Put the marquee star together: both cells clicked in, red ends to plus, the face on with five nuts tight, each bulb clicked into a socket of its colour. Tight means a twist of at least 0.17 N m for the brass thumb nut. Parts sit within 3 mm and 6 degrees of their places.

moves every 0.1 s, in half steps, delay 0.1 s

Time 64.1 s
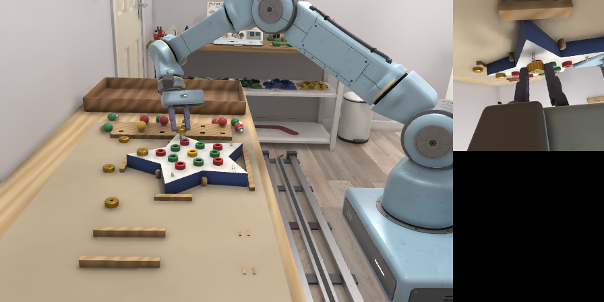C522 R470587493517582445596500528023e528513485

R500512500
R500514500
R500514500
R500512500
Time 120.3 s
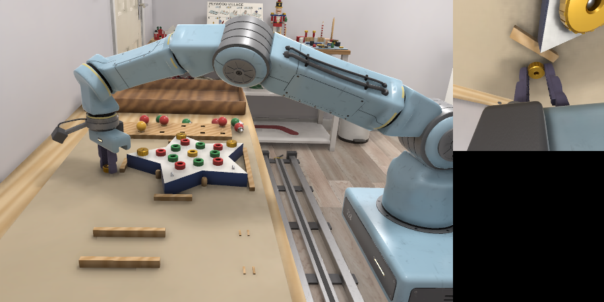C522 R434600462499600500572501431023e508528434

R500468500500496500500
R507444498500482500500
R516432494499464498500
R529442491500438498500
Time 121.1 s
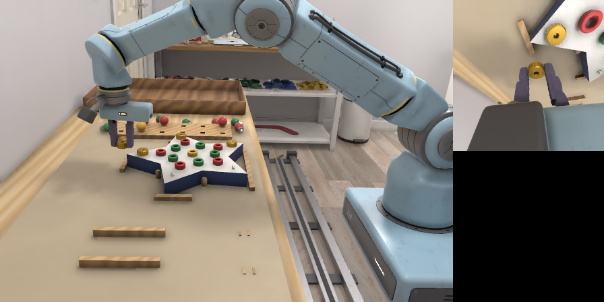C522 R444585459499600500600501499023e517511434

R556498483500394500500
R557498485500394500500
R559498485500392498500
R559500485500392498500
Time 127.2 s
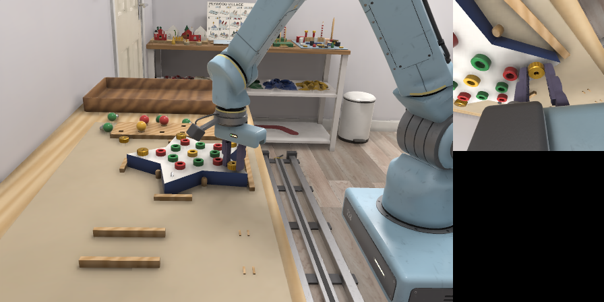C522 R503592454499600500575500434023e548481421

R509500504500610500500
R510500502500608500500
R510500500500608500500
R511500498500608500500
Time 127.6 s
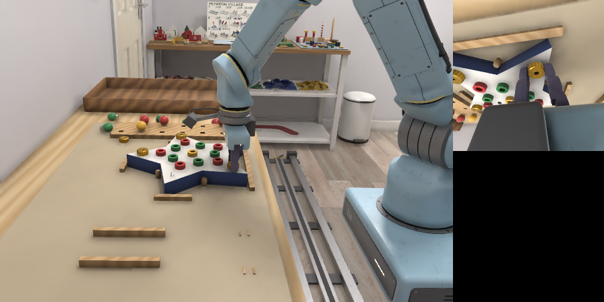C522 R506592455499600500503500400023e546485411

R509500496502608500500
R510500494502608500500
R508500492500604500500
R506500493500590500500
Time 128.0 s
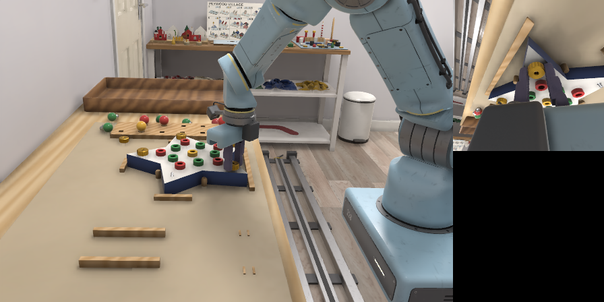C522 R508592454499600500429499430023e544493398

R503500495500568500500e484554447
R501498496500538500500
hold
R500498500500502500500
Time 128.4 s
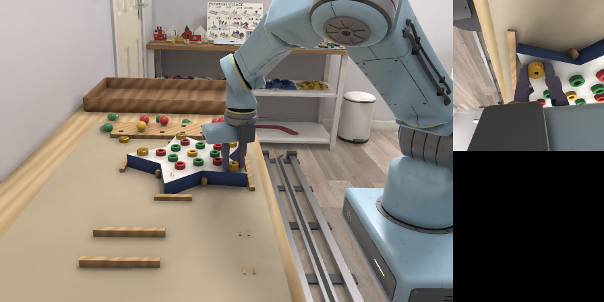C522 R508592453499600500406499465023e541503388

hold
hold
R500500500500500500500
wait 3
R500500500500500500510
R500500500500500500507
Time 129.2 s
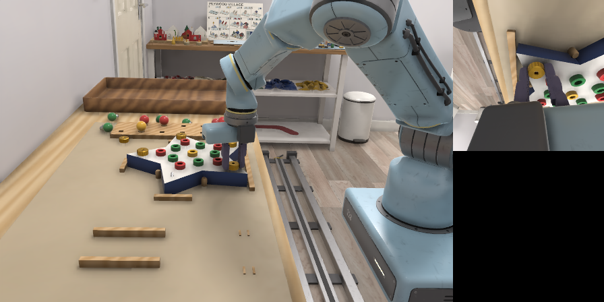C522 R508592453499600500406499466023e541503387

R500500500500498500500
hold
R498498500500498500500
R499498504500476500500
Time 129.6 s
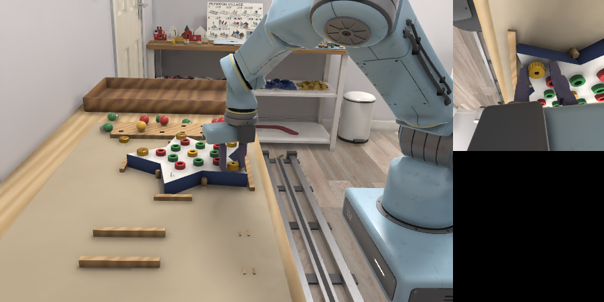C522 R509592453499600500406499465031e541503388

R500498508500448500500
R498500510500420500500
R494500509500398500500
R489500510500386500500
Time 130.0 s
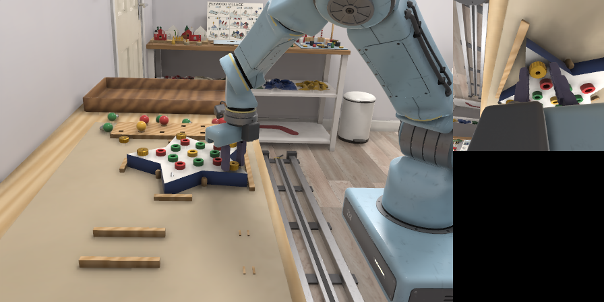C522 R508592454499600500432500427031e542498393

R486500507500386500500
R483500502500386500500
R484498498500386500500
R486498497500386500500
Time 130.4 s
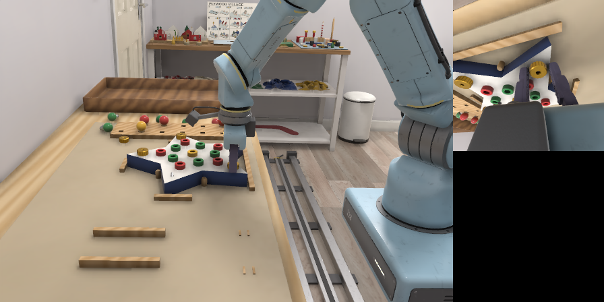C522 R505592455499600500512500401031e545488406

R487500493499386498500
R488500491499386498500
R491500487500384500500
R495500486500386500500
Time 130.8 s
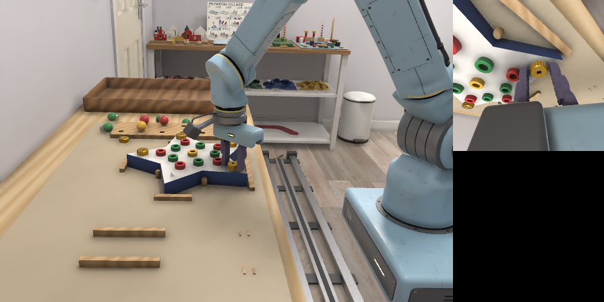C522 R502592454500600500583500445031e547483418

R497500485500384500500
R499500485500384500500
R503500486500388500500
R505500487498388500500
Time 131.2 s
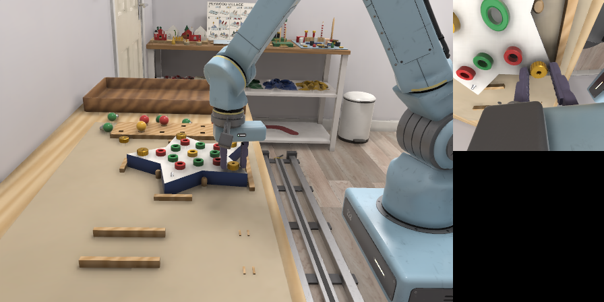C522 R502592451499600500596501529031e550479426

R511500488500386498500
R513500491500386500500
R514500491500386500500
R513500497500386500500
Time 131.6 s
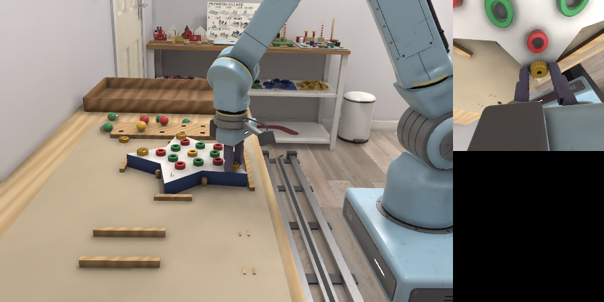C522 R504592448500600500540500591031e552477434

R515500499500386500500
R516500504500386500500
R515498506500386500500
R513500507500384500500
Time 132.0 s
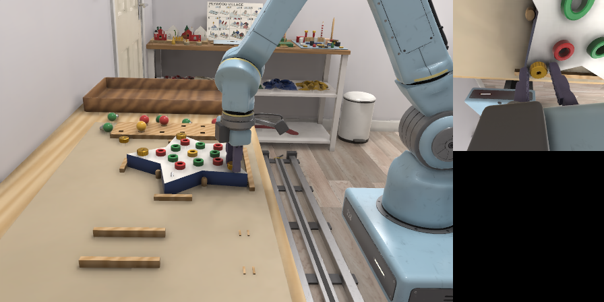C522 R507592449500600500456500590031e555475442

R512500511498386500500
R507500514498388500500
R504500515500386500500
R499500512500400500500
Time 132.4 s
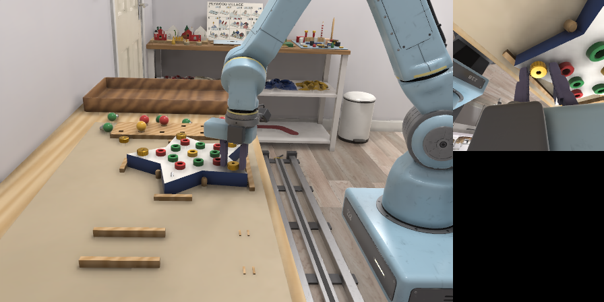C522 R509591451500600500403500525031e557474450

R494500509500420500469
R495500505500452500500
R498500501500484500500
hold
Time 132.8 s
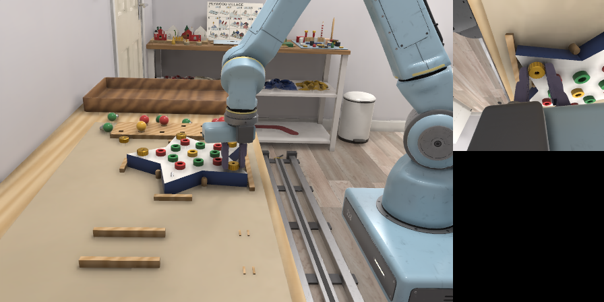C522 R509592453500600500403500476024e557475456

hold
hold
hold
hold
R500500498500526500500
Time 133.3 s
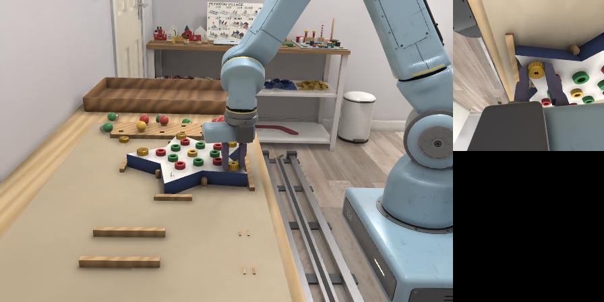C522 R509592453500600500403500476024e557475456

R499500494500558500500
R500500492500582500500
R498500491500598500500
R496500491500608500500
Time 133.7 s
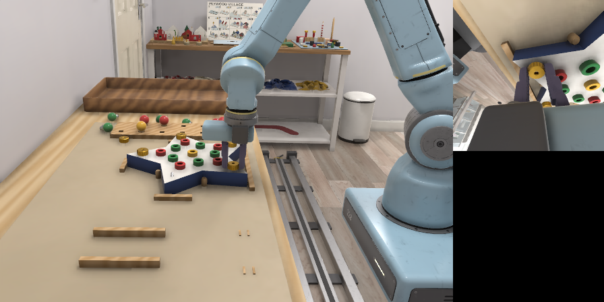C522 R509592452500600500401500513024e557475453

R494500490500610500500
R492500492500608500500e491502459
R491500494500610500500
R491500496500606500500
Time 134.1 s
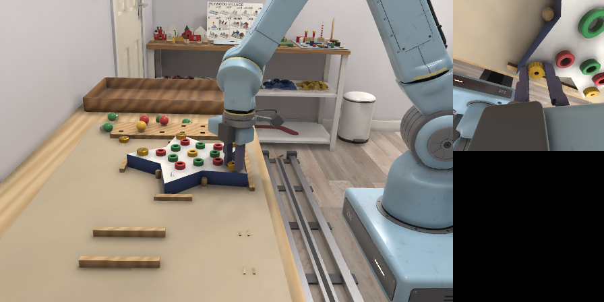C522 R507592450500600499442500582024e555475445

R490500498500606500500
R490500500500608500500
R489500502500610498500
R491500504500608498500
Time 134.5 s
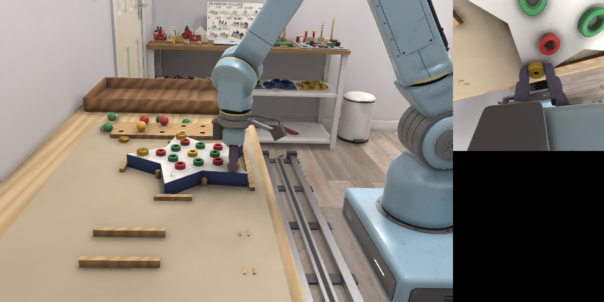C522 R505592449499600499520501598024e554476438

R492500506500608500500
R494500507500610500500
R494500509500610500500
R496500509500610500500
